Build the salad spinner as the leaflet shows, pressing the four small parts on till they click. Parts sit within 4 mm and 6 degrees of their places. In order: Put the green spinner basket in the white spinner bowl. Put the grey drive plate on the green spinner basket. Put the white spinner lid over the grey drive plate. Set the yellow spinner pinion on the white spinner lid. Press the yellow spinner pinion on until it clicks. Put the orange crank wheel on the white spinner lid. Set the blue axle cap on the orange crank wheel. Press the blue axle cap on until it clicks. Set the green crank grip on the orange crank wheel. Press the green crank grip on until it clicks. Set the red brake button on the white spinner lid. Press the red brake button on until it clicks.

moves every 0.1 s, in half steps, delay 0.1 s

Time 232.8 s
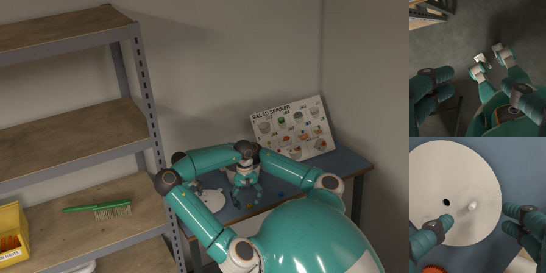C528 R456769616513598515434520427054t500464645i512535646m488535647e523711603 L512738560500600500599500510053t500535645i512466647m488466647e447682525

R499544498e495516503
R500542500
R500536500
R500522500t500504500i500496500m500496500
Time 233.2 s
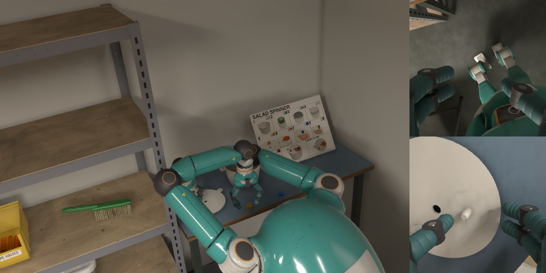C528 R456777615513598515434520427054t500464645i512535646m488535647e522715603 L512738560500600500599500510053t500535645i512466647m488466647e447682525

R499512498t500510500i500495500m500495500
Rt500505500i500495500m500495500
Ri500495500m500495500
Rt500502500i500498500m500498500
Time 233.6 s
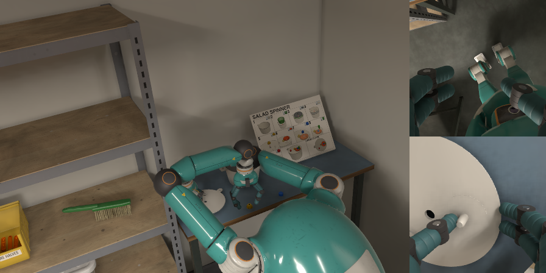C528 R456780615513598515434520427045t500469646i512531647m488531647e522715604 L512738560500600500599500510053t500535645i512466647m488466647e447682525

Rt500507498i500497499m500496499
Rt500510498i500495499m500494499
hold
R500496500500502500500t500509498i500494499m500493499
R501478502500506500500
R503454505502514499500
R510428510502532499500
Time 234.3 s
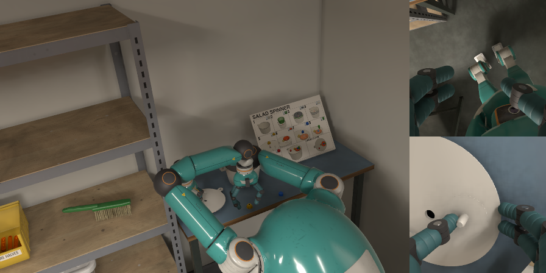C528 R456775616514598514431520431044t500470645i512531646m488531647e522714603 L512738560500600500599500510053t500535645i512466647m488466647e447682525

R521410516501552497500
R532414528501566497500
R541428536501570497500
R547444542502570499500e525470520
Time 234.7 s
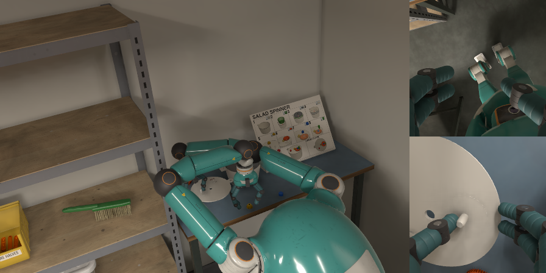C528 R463758621519598507408521467044t500470645i512531646m488531647e524707603 L512738560500600500599500510053t500535645i512466647m488466647e447682525

R551454545502570499500e534472527 L499500503500498500500t500505500i500496500m500496500
R555462545501572497500e537480532 L493500513500486500500t500513500i500487500m500487500
R556470546500572496500e540486535 L486500528497470499500t500520500i500480500m500480500
R560476549500572496500e547488538 L478498547497454499500t500519500i500480500m500480500
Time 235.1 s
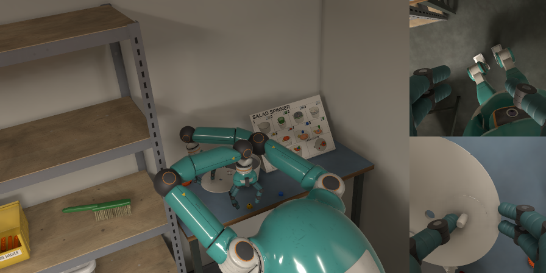C528 R475749630521598496404521519044t500470645i512531646m488531647e532702610 L510738563500600499598500521075t500547645i512455647m488455647e447682525

R561480551499572498500e553486541 L472498560496440500500
R561486551499570498500e558492541 L467498564495432498500
R561484551499570498500e560488537 L467494567496430498500
R563492550498570497500 L465496568498432497500
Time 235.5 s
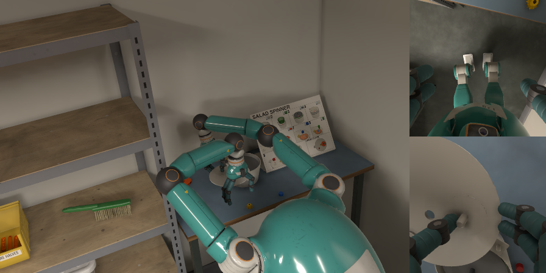C528 R488746641517597485427522564044t500470645i512531646m488531647e545700619 L504737577503600496577500564099t500558645i512442647m488442647e449682527

R563492550498572497500 L466494570498432497500
R563496550499572498500 L466494570498430497500
R563498550499572498500 L468494569498430497500
R563500550499570498500e573496523 L465492568498432497500
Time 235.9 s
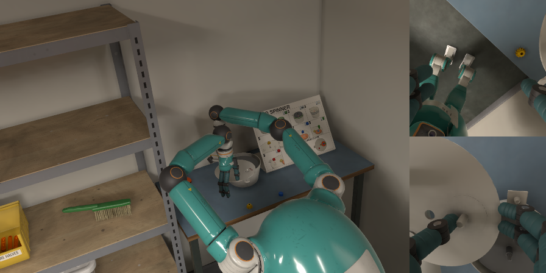C528 R501745651507597477470524592044t500470645i512531646m488531647e560699626 L497736592508600497535500594100t500559645i512442647m488442647e451684531

R563502550499570498500e570492518 L465492568500432496500
R562502548497572499500e571494515 L467492567502432496500
R559506547497572499500 L467492567502432496500
R558508545500570500500 L468492569502432496500
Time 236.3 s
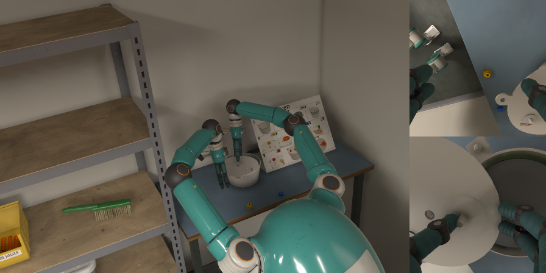C528 R514746661495597475521525594044t500470645i512531646m488531647e575698630 L490734606512599502485500599100t500559645i512442647m488442647e456685536

R557510544500570500500 L467494567502430496500e531504526
R554510543498572501500 L467494564502432496500
R552512539498572501500 L470492561502436496500
R545516534500570500500e563498494 L476496548503448498500
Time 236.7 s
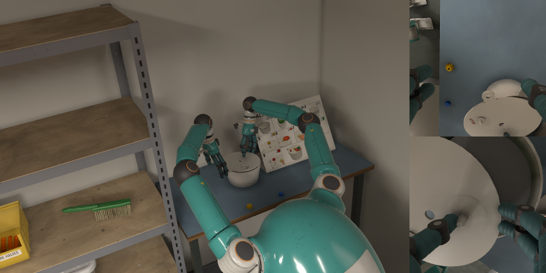C528 R526749671482596481565526571044t500470645i512531646m488531647e590699631 L483732620513599509439501579100t500559645i512442647m488442647e463687543

R536516528500566500500 L485496534503464498500
R525512516498554501500 L491496517502482499500
R514510508500538500500
R504506502500520500500 L500502500501500502500
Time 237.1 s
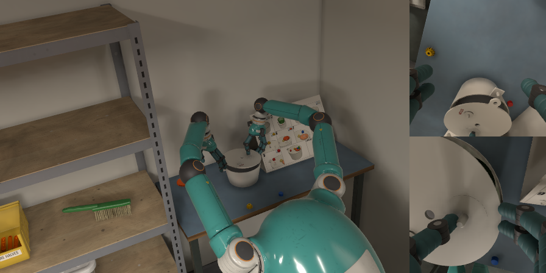C528 R531752675476596489588527540044t500470645i512531646m488531647e599699630 L481732625512598512427501568100t500559645i512442647m488442647e466689545

hold
hold
hold
R503508501501498502500
R503518501
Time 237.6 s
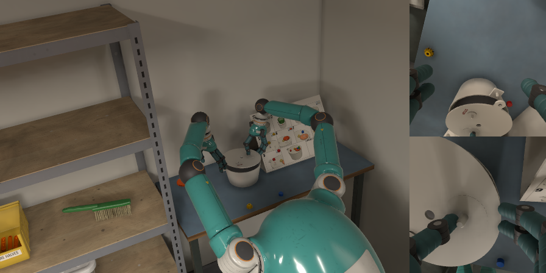C528 R531752675475596490589527537044t500470645i512531646m488531647e600699630 L480732625512598513427500568100t500559645i512442647m488442647e466688545

R503520501500498500500
R500516500
R499510498502500496500
R499504498503500494500
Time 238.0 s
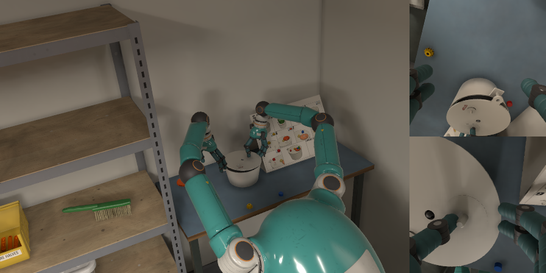C528 R531756675476596490589526538044t500470645i512531646m488531647e600700630 L480732625512598513427500568100t500559645i512442647m488442647e466688545

R497502499505500493500
R497504499503500494500
R499504498502500495500
R500502500
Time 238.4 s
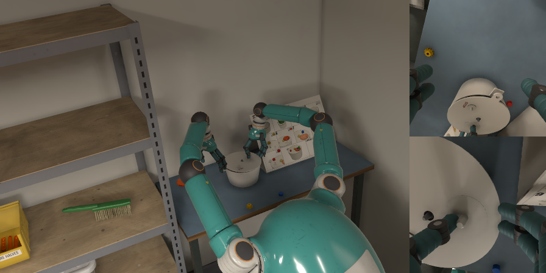C528 R531757675481598493590521539043t500470645i512531646m488531647e598700630 L480732625512598513427500568100t500559645i512442647m488442647e466688545

hold
hold
R500490500498500504500
R501478502496498505500
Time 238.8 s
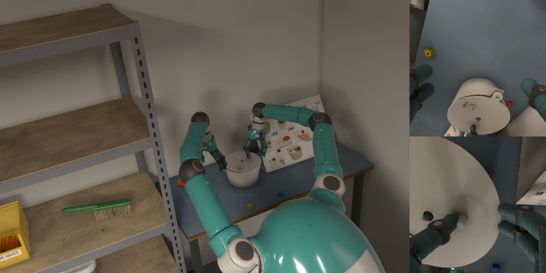C528 R531757675481598492590520539043t500470645i512531647m488531647e598700630 L480732625512598513427500568100t500559645i512442647m488442647e466688545

R501480502
R499492498499500503500
R499498498
hold
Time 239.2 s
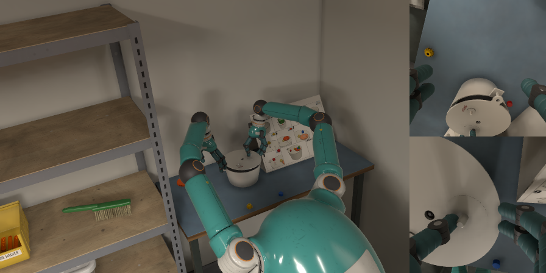C528 R531754675479597491589523539044t500470645i512531647m488531647e598699630 L480732625512598513427500568100t500559645i512442647m488442647e466688545

hold
hold
R500508500499500503500
R501516502
R501514502500500500500e499496498
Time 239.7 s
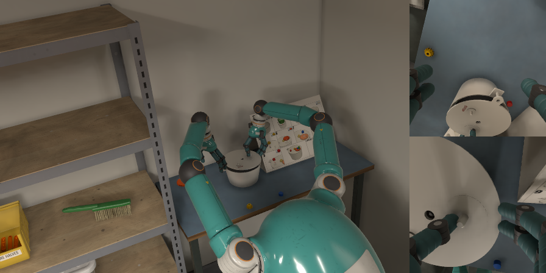C528 R531755675478597491589524539044t500470645i512531647m488531647e599700631 L480732625512598513427500568100t500559645i512442647m488442647e466688545

R499506498502500496500e493492499
R496502498505500493500
R499504498504500491500 L500500500
R500504500
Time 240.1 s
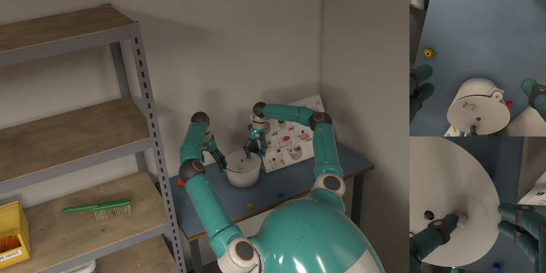C528 R531757675482598493590519539044t500470645i512531647m488531647e597699630 L480732625512598513427500568100t500559645i512442647m488442647e466688545

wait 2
Rt500506499i500495499m500494499
Rt500502500i500498500m500498500
R500500500t500499500i500501500m500501500
Rt500498500i500502500m500502500
Rt500497500i500504500m500504500
Rt500496500i500505500m500505500
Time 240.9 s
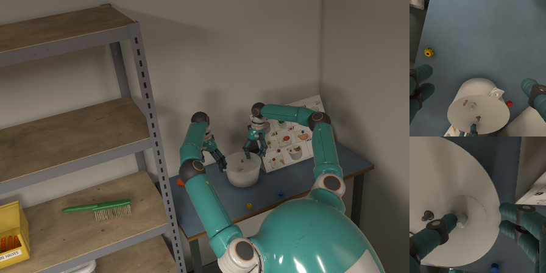C528 R531757675483598493590518539048t500468646i512533647m488533647e597699630 L481732625512598513427500568100t500559645i512442647m488442647e466688545

Rt500493500i500505500m500505500
hold
hold
hold
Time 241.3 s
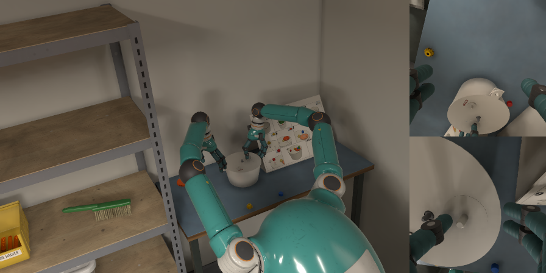C528 R531757675483598493590518539059t500461646i512537647m488538647e597699630 L481732625512598513427500568100t500559645i512442647m488442647e466688545

R500498500i500501500
R500492500
R500478500
R500452500
R500430500
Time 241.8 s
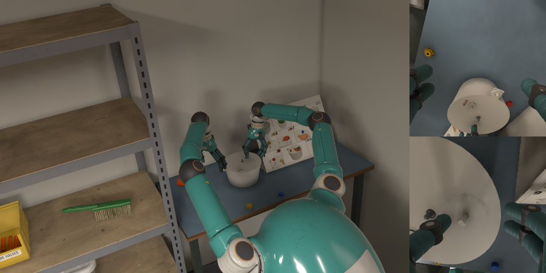C528 R531754675483598493590518539060t500461646i512538647m488538647e597697630 L481732625512598513427500568100t500559645i512442647m488442647e466688545

R498424501
R498436501
R500462500
hold
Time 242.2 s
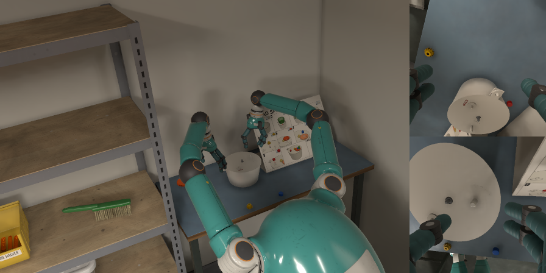C528 R531739675483598493590518539060t500461646i512538647m488538647e594694629 L480732625512598513427500568100t500559645i512442647m488442647e466688545

hold
hold
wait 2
Rt500495501i500506501m500506501
Rt500483503i500517503m500517502
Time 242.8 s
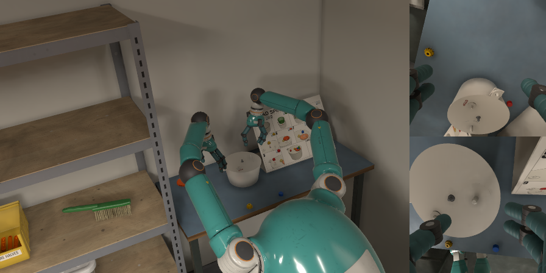C528 R531739675483598493590518539062t500460646i512539647m488539647e594694629 L481732625512598513427500568100t500559645i512442647m488442647e466688545

Rt500475502i500527501m500525501
Rt500473499i500526499m500529498
Ri500520497m500521497
Rt500488497m500512498
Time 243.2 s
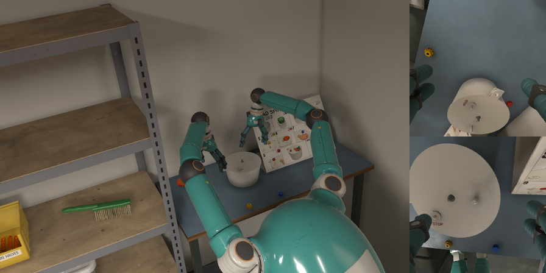C528 R531739675483598493590518539121t500431647i512568648m488569647e594694629 L481732625512598513427500568100t500559645i512442647m488442647e466688545

hold
Ri500502500
hold
R500502496t500505500i500495500m500496500e502490495
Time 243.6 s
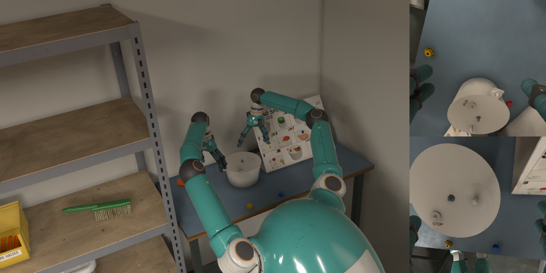C528 R531739675483598493590518539126t500425645i512574647m488574647e594694629 L481732625512598513427500568100t500559645i512442647m488442647e466688545

R494510478501498497500t500513500i500488500m500488500e509492495
R491520455502494495500t500513500i500489500m500488500e521504500
R484530426503492494500t500510500i500489500m500489500e531510501
R480534403503488494500t500507500i500489500m500489500
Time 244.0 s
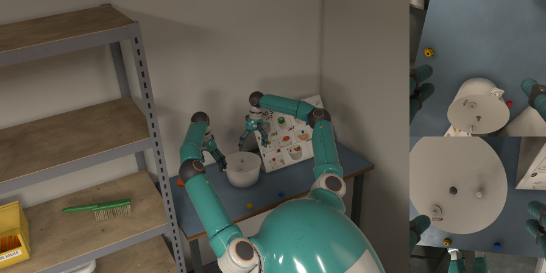C528 R529743666486599494589515543105t500439646i512561647m488561647e598694628 L481732625512598513427500568100t500559645i512442647m488442647e466688545

R477534389502486492500t500505500i500489500m500489500e521508500
R476534385502486492500t500504500i500489500m500489500
R477540387504488491500t500505500i500489498m500489499
R477546389505488493500t500507500i500489494m500489494
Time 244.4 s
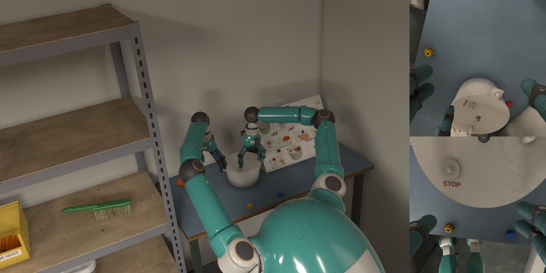C528 R524750642493600496585508552086t500445646i512547647m488548647e600694628 L481732625512598513427500568100t500559645i512442647m488442647e466688545

R478558395503488494500t500508500i500488488m500488489
R480570403502488495500t500509498i500488486m500487485e464496502
R481578414502490495500t500509494i500489489m500489489
R485580426502490496500t500509491i500490494m500490494
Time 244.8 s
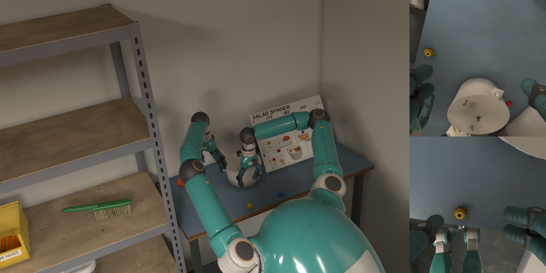C528 R519765621498600499581502559058t500456644i512531632m488531632e593694629 L481732625512598513427500568100t500559645i512442647m488442647e466688545

R489570444501492497500t500510488i500497498m500497498
R494552464501496497500t500511489i500496500m500495500
R497528483t500510493m500497500
R499508494t500507497
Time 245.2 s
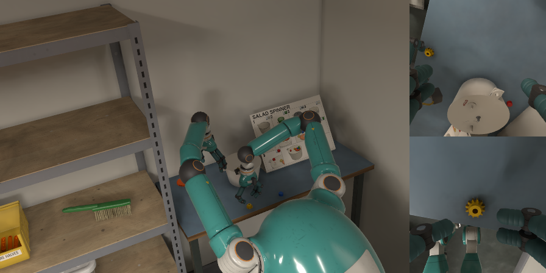C528 R517776613500600500579500562039t500469630i512525630m488525631e586696630 L480732625512598513427500568100t500559645i512442647m488442647e466688545

Rt500504500i500500501m500499500
Rt500495503i500498499m500498499
Rt500502500i500499500m500499500
Rt500503499m500500501
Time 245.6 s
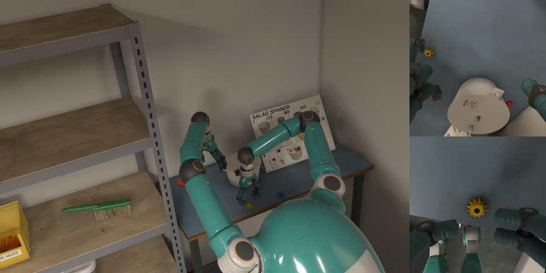C528 R517776612500600500579500562037t500470631i512524630m488523630e586696630 L481732625512598513427500568100t500559645i512442647m488442647e466688545

R501500502m500501500
R499500503
hold
R500500500
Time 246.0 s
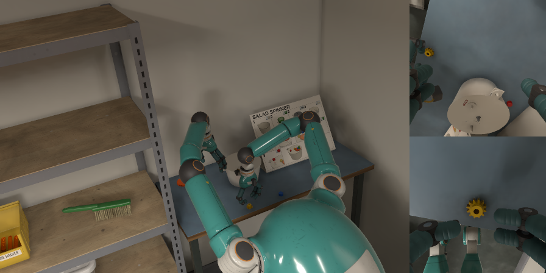C528 R517776613500600500579500562033t500474630i512524631m488524630e586696630 L480732625512598513427500568100t500559645i512442647m488442647e466688545

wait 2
R497516499
R497532499
R497540499
R497538499e486508503
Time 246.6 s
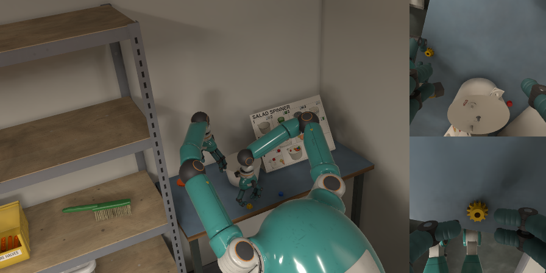C528 R517781613500600500579500562033t500474630i512524631m488524630e584698631 L480732625512598513427500568100t500559645i512442647m488442647e466688545

R499532498
R500522500t500504500i500496500m500496500
Ri500495500m500495500
Rt500504500i500495500
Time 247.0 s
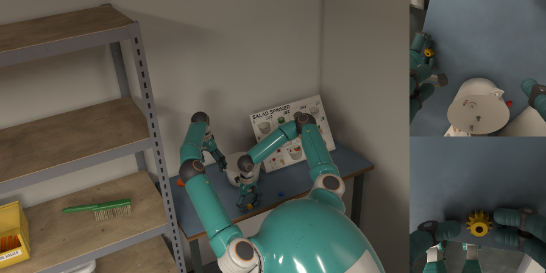C528 R516786613500600500579500562029t500476630i512522630m488523630e582699631 L481732625512598513427500568100t500559645i512442647m488442647e466688545

Rt500503500i500495500m500495500
Rt500503500i500495500m500495500
Rt500503500i500495500m500495500
R500502500t500498500i500499500m500495500
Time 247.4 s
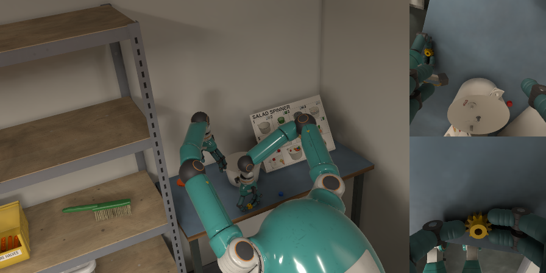C528 R516786613500600500579500562021t500479630i512517631m488517630e582699631 L481732625512598513427500568100t500559645i512442647m488442647e466688545

Rt500500499i500499499m500500499
Rt500503498i500498499m500499499
Ri500498499
R500498500500498500500t500505498i500497499m500497499
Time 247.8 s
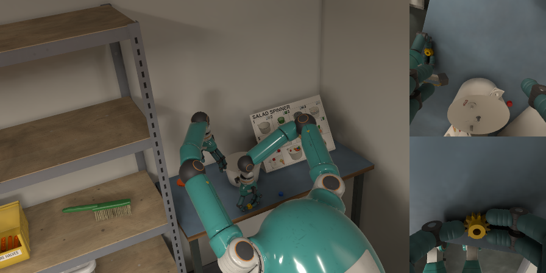C528 R516786613500600500579500562020t500479629i512516630m488516630e582699631 L481732625512598513427500568100t500559645i512442647m488442647e466688545

R500480500500496500500t500504499
R500456504500490500500i500496499
R498428522500474500500
R498410540500458500500
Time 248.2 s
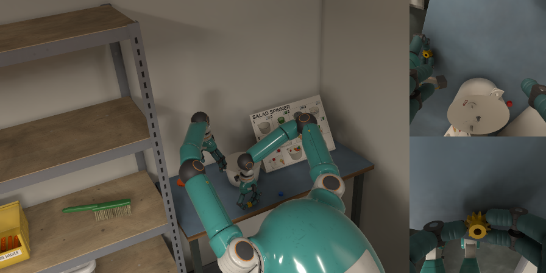C528 R516780613500600500575500566019t500480629i512516630m488516630e585697630 L480732625512598513427500568100t500559645i512442647m488442647e466688545

R496406562500448500500e530482492
R498410577500442500500e521486493
R497418589500436500500e514494497
R498424593500434500500e502498499
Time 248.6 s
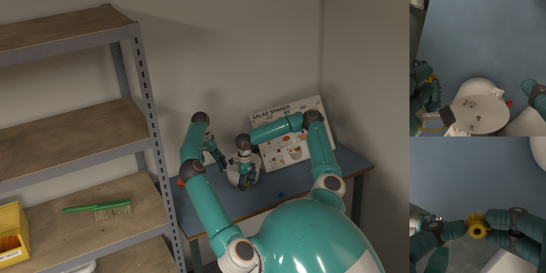C528 R516760627500600500544500590019t500480629i512515631m488516630e590694629 L481732625512598513427500568100t500559645i512442647m488442647e466688545

R496434599500434500500e491500500
R495442601500432500500e480504502
R497456600500430500500e471506502 L500500500
R498468598502430499500
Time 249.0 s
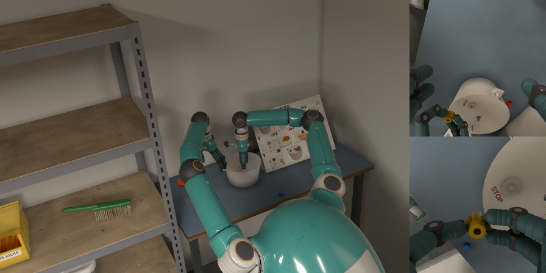C528 R516747648500600499496501600019t500480629i512515631m488516630e586695629 L481732625512598513427500568100t500559645i512442647m488442647e466688545

R499488588503434501500
R497510573501440502500
R498528549502452499500
R499536526502466499500
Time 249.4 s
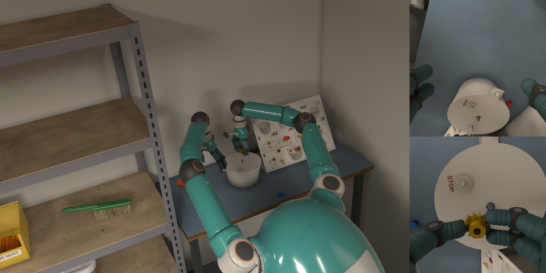C528 R516746666500600499452501588019t500480629i512515631m488516630e580699631 L481732625512598513427500568100t500559645i512442647m488442647e466688545

R499526510501482502500
R502510503501494502500
hold
hold
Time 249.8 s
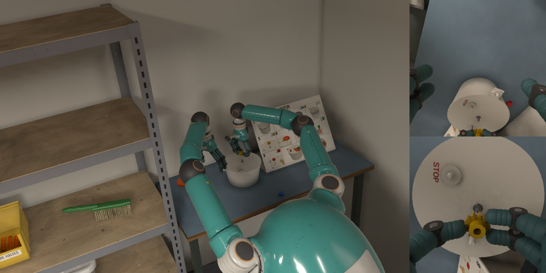C528 R516750668500600500442500582019t500480629i512515631m488516630e580701632 L481732625512598513427500568100t500559645i512442647m488442647e466688545

R497516499
R498530501500498500500
R498534501e502508503
R500526500e503500501
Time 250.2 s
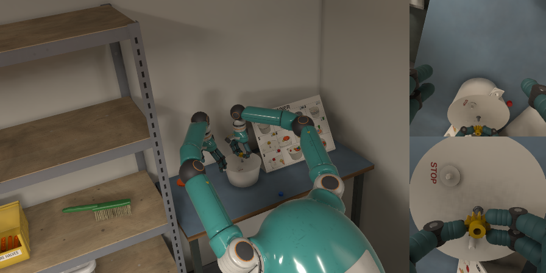C528 R516754668500600500441500581019t500480629i512515631m488516630e580703632 L481732625512598513427500568100t500559645i512442647m488442647e466688545

R499520498e501502502
R500516500
R500516500
R500514500
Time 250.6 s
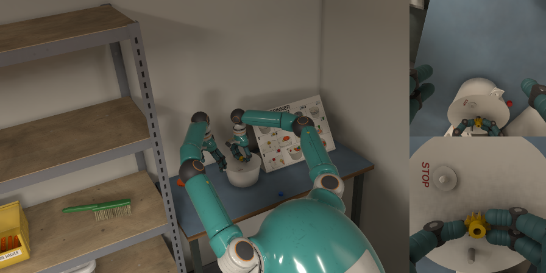C528 R516758668500600500441500581019t500480629i512515631m488516630e581703633 L481732625512598513427500568100t500559645i512442647m488442647e466688545

R500508500
hold
hold
Rt500503499i500497499
